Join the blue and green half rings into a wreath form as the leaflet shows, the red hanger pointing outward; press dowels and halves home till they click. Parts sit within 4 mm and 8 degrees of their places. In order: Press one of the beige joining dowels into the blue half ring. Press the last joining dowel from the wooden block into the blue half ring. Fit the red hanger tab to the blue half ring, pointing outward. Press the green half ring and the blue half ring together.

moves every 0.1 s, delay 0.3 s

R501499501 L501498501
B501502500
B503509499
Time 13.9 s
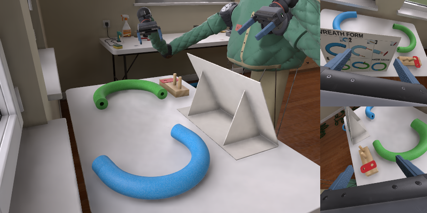C525 R487561600523561424403513480110e514602735 L583534486426564482475498597110e712585473

B506518497
B509527495
L501500499 B512535494
B514542493
R501498501 B516549492
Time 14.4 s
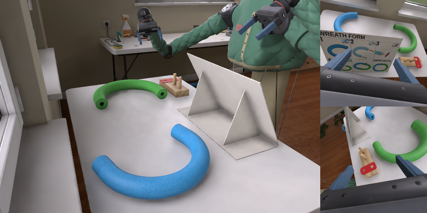C525 R487561596523560424403513481110e514602731 L582534481426564482475498597110e712585469

R501498501 B518553492
B519556491
B519558491
B519558491
B519555491
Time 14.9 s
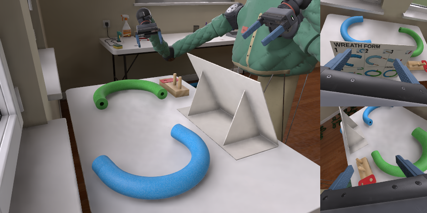C525 R487561575521561423402513483110e517602711 L579534457425564484478498597110e708585444

B518553491
B516548492
B514543493
B512536495
B509528496
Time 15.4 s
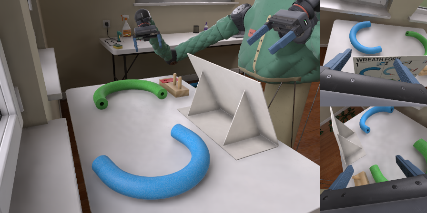C525 R486561550518561423402513487110e521602685 L574534429425564487481498598110e702584411

B506519497
B503509498
hold
hold
hold
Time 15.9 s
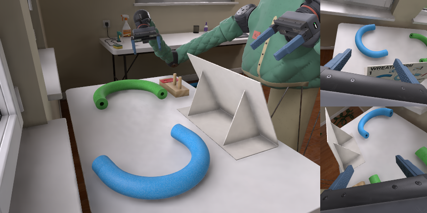C525 R485561537517561422401513488110e523602670 L571534415424564488483498599110e699584392

hold
hold
hold
hold
R505497498502502499460 L497499500500499500474
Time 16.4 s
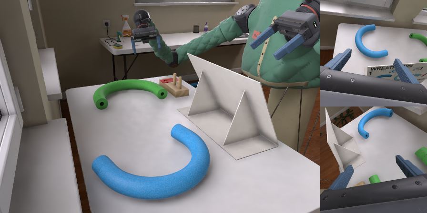C525 R485561537517561422401513488110e523602669 L571534415424564488483498599110e699585391

R510496493504506499460 L491501497500499499500
R518495488507511498460 L482504493501498498500
R526495485510516497464 L474507490501496498500
R531496485513522496500 L465511485501495497500
R533500488514526496500e486486482 L461515481501495496500
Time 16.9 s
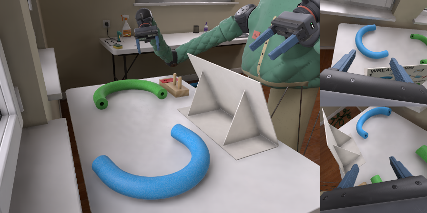C525 R487560535513564424401514495070e522601668 L568535414425565488482498598084e698583391

R532503493513527497500e487488480 L461517479501494496500
R531506496511527498500e489491478 L464519480501494497500
R523506500508521498500 L474515485501495498500
R515503502505513499500 L485510490
R510503503503509500500 L491507494500498499500
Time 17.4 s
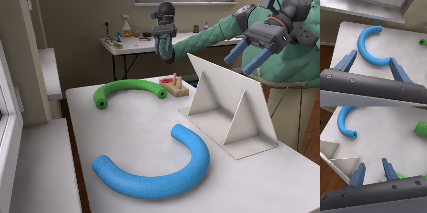C525 R503561528488579440410516540044e515594662 L549543404431571482472497596084e696561383

R510503502502508500500 L493506495500498499500
R509503502502508500500e496496495 L494505494500498499500
R508503502502507500500e494490498 L494506494e503419503
R509502503503507500500e493487499 L494505494500498500500e497424506
R510503503503509500500e493485499 L493506494501498499500e489439506
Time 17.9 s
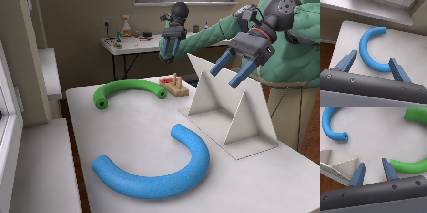C525 R511563528476584451422514561044e513592656 L540549399435573480467497594084e696536380

R514508505503514501500e490478500 L488514490501497498500e478437506
R519512507504519502500e487470500 L482521485501496498500e465428510
R521514510505522502500e485465496 L479526485500496497500e454430513
R523517513505526503500e484460492 L478531483500495497500e445440514
R524521517504529505500e484457487 L478537481501494497500e442463509
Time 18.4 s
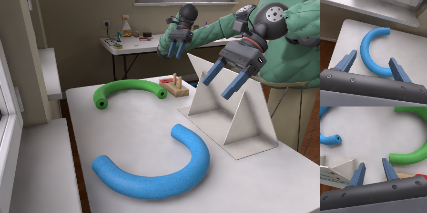C525 R516567529466586461435509576044e509584657 L534556394437575477463497593084e694502382

R523523519503530507500e485458483 L480542481501493497500e445488502
R522523520503529508500e485453479 L484544483501493496500
R519521519502527508500e485440477 L488542487501494497500
R515519520501524509500e487430476 L491537490500495498500
R513520521500522509500e491431473 L493534493500495498500
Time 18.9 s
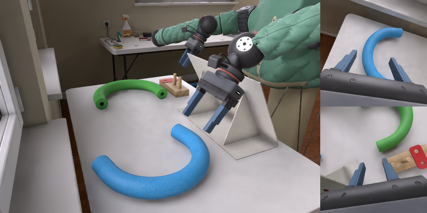C525 R528579537446583489480499598044e501562652 L522576384445579472453498588084e670478387

R511523522500520509500e495439469 L495532495500495498500
R508523521500518508500e498457470 L498528497500496498500
R503517516500513505500e500474480 L499518498500497499500
R500510510499507503500e500488492 L500509500
R499503505 L501502502
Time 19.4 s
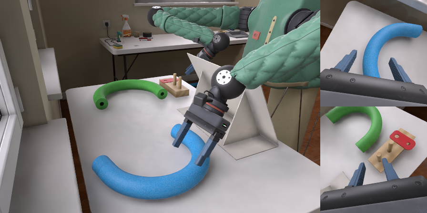C525 R534591548432572516521498598044e496529637 L518596379452582468445500583084e652482386

hold
L501498501
R501499500
hold
hold
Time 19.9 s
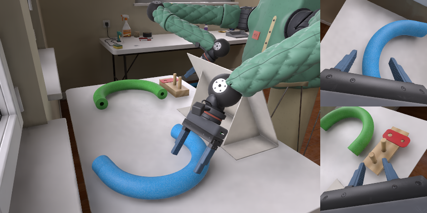C525 R534595551431569521530500595044e496521632 L517600379453582467443500582084e649484386

R502498501 L502497501
L502496502
hold
hold
hold
R497502501500501500500e500496500 L500504500
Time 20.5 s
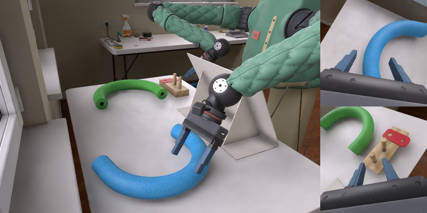C525 R534595551431569521530500596044e496521632 L517600378453582467443500582084e649484386

R494506502e501490499 L499511499
R488511504e502482500 L498520498
R484514505e502477502 L497525497
R483516506e502478502 L497529498
R484516506e502490503 L498528499499500499500
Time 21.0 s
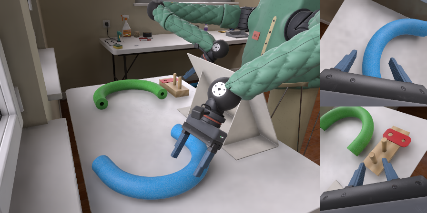C525 R533597551431569522530500595044e496519632 L517604378453582467443500582084e648486385

R488511505 L499520500
R493507504500500499460 L500512500500500500460
R497503503500500500460 L501506501500500501460
R499500502500500500460 L501501501500500501460
L501498501500500500460
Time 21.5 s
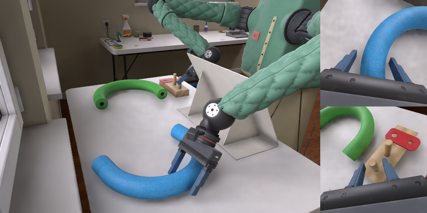C525 R524605553431569522530500595044e497512633 L515618377454582467443501582084e640492385

R501499501500500500477 L501498500500500500490
L501498501500500500490
R501498500 L501498501500500500490
R501492501
R500484501 L501496501
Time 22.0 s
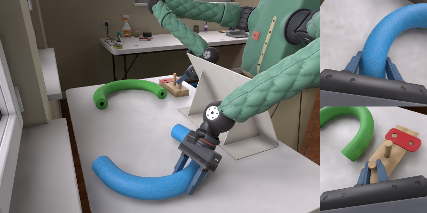C525 R524606554432569522530500595017e497512634 L515619376453582467443500582057e640494384

R500475501 L501494501
R499469499e503480507 L500492501
R489466490497500500500e504478510 L500491502
R476469480494501499500e504483512 L500490502
R463482469489501497500e502497514 L499490504500501500500
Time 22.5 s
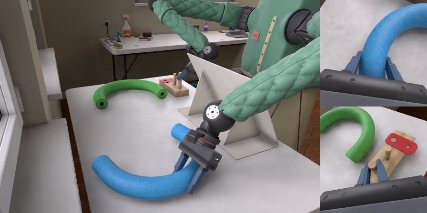C525 R523598554432570522530500595017e497509636 L515618376453582467443500582057e640493384

R455494461485501496500e499510513 L498491507500503500500
R452502457481501495500e497521511 L495494510500504500500
R452506454479501493500e496528510 L493496512500505500500
R454509453478501492500e495533507 L490497513500505500500
R456511453478501492500e495536502 L490499513500506500500
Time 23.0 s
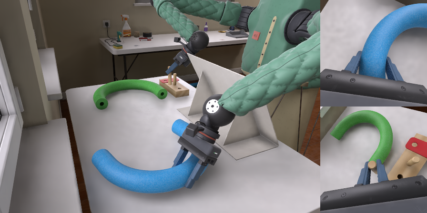C525 R507588538436576511533514593017e499503642 L514614378452582468445500584057e641491385

R456511452479502491500e495536497 L488498512500508500500
R457513451479503490500e495538490 L487498511500508500500
R458512451479503489500e496538486 L486497509500508501500
R459512452480502489500e497538484 L487498508500507501500
R461514451481502488500e497539476 L489500505500505500500
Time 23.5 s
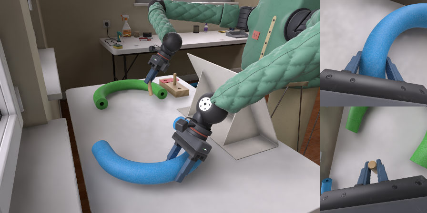C525 R482594513449584483541541581017e497518645 L508614384449582474456501590057e635489387

R462512450481503487500e498538470 L490498504500504500500
R464513449482503486500 L494503503500504500500
R465513448482503486500 L496504502
R466516446483502485500 L499506501500502500500
R468515446483502484500 L500504501
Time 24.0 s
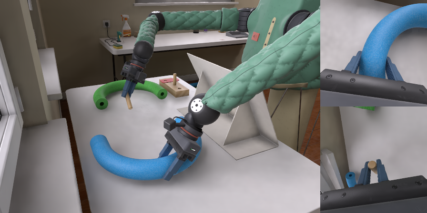C525 R461601486467584457557554562017e495535636 L501615387447582480465501594057e629487390

R472516444484502484500 L501502502
R476518444485502483500 L502502502
R484519448487502485500
R492519455489502487500
R500515468492501490500
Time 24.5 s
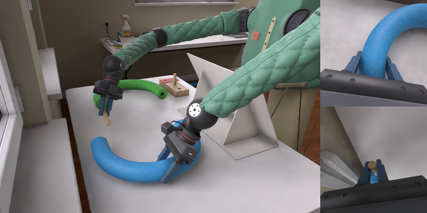C525 R443610457489575435574550545017e498556613 L500618387446582481468501595057e627489389

R505511481495501494500
R504505493
R503500498499500499500
hold
hold
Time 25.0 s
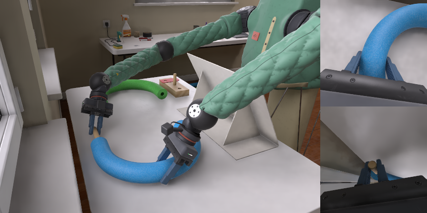C525 R440618439501566425584541537017e506570590 L500618387446582481468501595057e627489389

hold
hold
R501497502
hold
R501497502
L501498501
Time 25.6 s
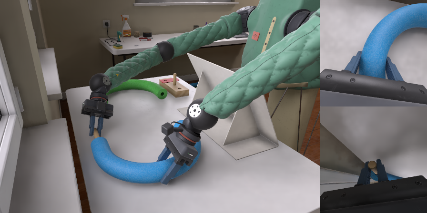C525 R440618439501566425584540537017e507570588 L501618387446582481468501595057e627489389

hold
hold
R503497495
R505496489500501501500
R507496488
R505497491
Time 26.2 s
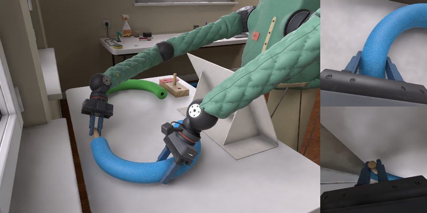C525 R440618439501566425584540537017e507570589 L500618387446582481468501595057e627489389

R505498491
R506497490
R506497490
R506497490 L501498501500501500500
R506497490 L501498502500503500500
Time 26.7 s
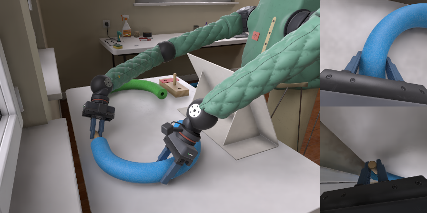C525 R443618432500566425584541536017e508569583 L500618387446582481468501595057e627489389

R507497490 L500498503500505500500
R506497491 L500498504500507500500
R507497490 L500498506501508500500
R508497489 L500498507501508501500
R509497488 Le481494508
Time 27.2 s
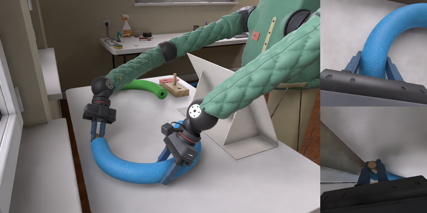C525 R445618427500566425584541536017e510569578 L501618386446582481468501595057e627489389

R509498488
R510498488 L498498507500507500500
R510498490
L497497509
R508497497 L497498509501502501500
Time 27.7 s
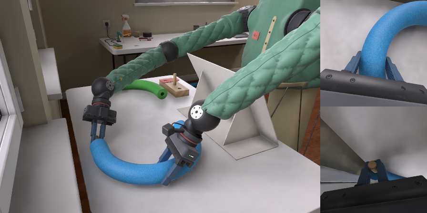C525 R446618424500566425584541536017e512567574 L501618386446582482470501596058e626487390

R506497501 L497498509501500501500
L497498506500499500500
hold
hold
hold
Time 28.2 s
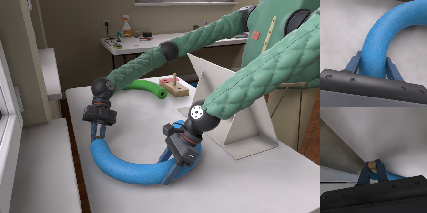C525 R446617424500566425584541536017e512567574 L501619387446582483470501596057e626488390

R505497497499497500500 L498497504500502501500
R505497497499495500500 L498497504500504501500
R506498495500494499500 L498498505500506500500
R507498493500495499500 L498498505501507500500
R508497492
R508497491 L499498507500506501500
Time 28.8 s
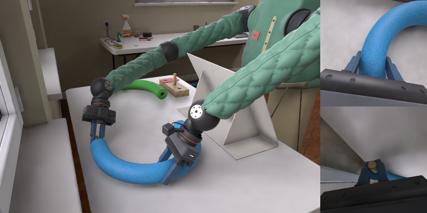C525 R445617424502566425583541538017e512568573 L501618386446582482471501596057e626488390

R509496490 L499498507500507501500
R510496490
R509496492499498500500
R508497495 L498498510501506500500
R505497500499499500500 L498499510501503500500
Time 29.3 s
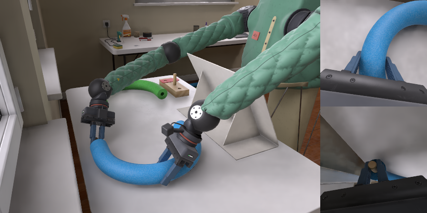C525 R446618421504566425582540541017e514567568 L501618386445582483472501596058e626487390

R503497504499500500500 L498499509501500501500
R503497503 L498499506
L499498503
R504497500 L499498502500500500500
L500498503
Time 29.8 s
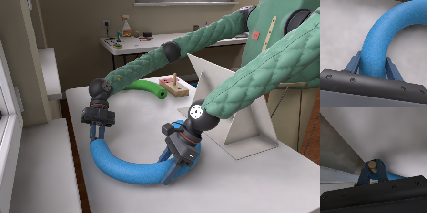C525 R446618421504566425582541540017e514567569 L501618387446582483471501596057e626488390

hold
hold
R502497502500500500500 L500498501
R500497505
hold
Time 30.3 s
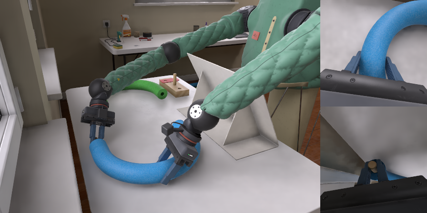C525 R446618422504566425582541540017e514567569 L501618387446582483470501596057e626488390

R500497504500500501516
hold
hold
hold
R501497502500500500512
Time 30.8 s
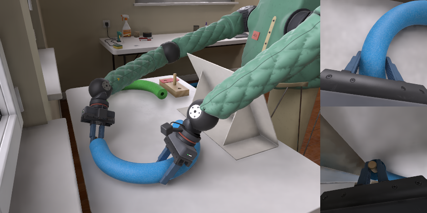C525 R445618422503566425582541540017e513568570 L500618387445582483471501596057e626487390

R501493507
R501488512
R503482522
R509478529
R518476539500501499500
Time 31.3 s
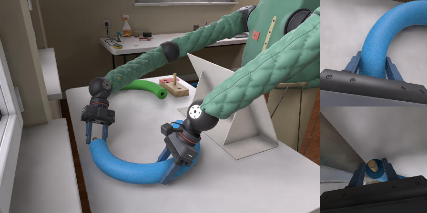C525 R445616424503566425582541540045e513567571 L500619387446582483471501596057e626488390

R528477545500502497500
R534478551500502496500
R536480552501502495500
R537482554501503495500
R537484553501503494500
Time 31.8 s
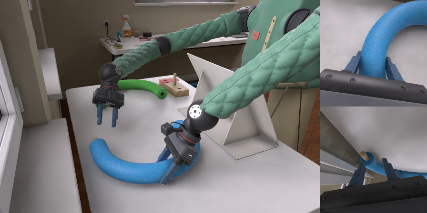C525 R454606442503566425584540538045e503564597 L500618387446582483471501596057e626488390

R536485555501503494500
R535486555501502494500
R535486557501502494500
R534488556501503495500
R533489557501503495500
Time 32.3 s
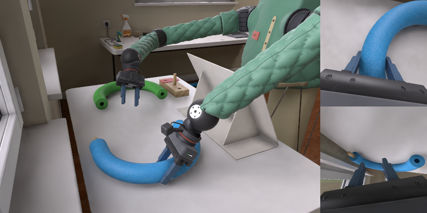C525 R472598470504567426589531533045e498559631 L500618387446582483471501596057e626488390

R532490558501503494500
R530491557501503494500e514497552
R530492559501503494500e517495554
R529493559501503495500e519494551
R529494560502503495500
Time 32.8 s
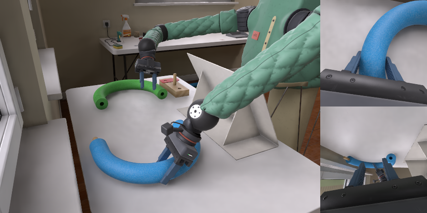C525 R489593500505568427593522528045e502556663 L501618387446582483471501596057e626488390

R528495561502503494500
R526496561501503494500
R525498562501503495500
R525499562501503495500e538492555
R524501563501503494500e542490554
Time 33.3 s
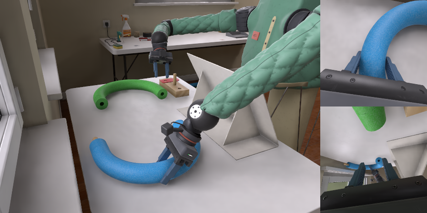C525 R504590531507569428597513522045e514552693 L501618387446582483471501596057e625488390

R522503562501503494500e545491551
R519506556501503495500
R515508549501502496500
R511509532501501497500
R507508516501501498500
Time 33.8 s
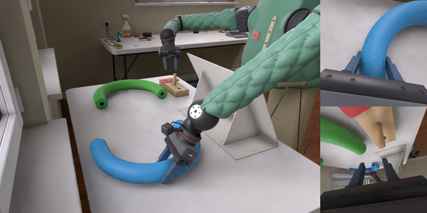C525 R515590563508569428599504516045e536548723 L501618387446582483471501596057e625488390

R503505505
R501502502
hold
hold
hold
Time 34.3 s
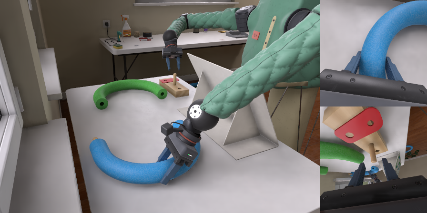C525 R519594575509570429599500513045e549546735 L500619387446582483471501596057e625488390

hold
R500499500
R500500499
hold
hold
hold
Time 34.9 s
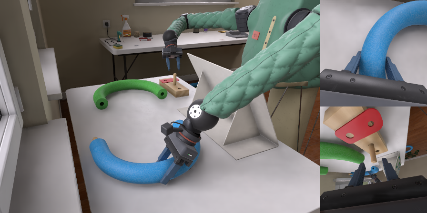C525 R519595575509570429599500513045e549546735 L500618387446582483471501596057e625488390

R502504495
R503510489500499500500
R504517482
R503520480
R504518481
R503512486499500500460
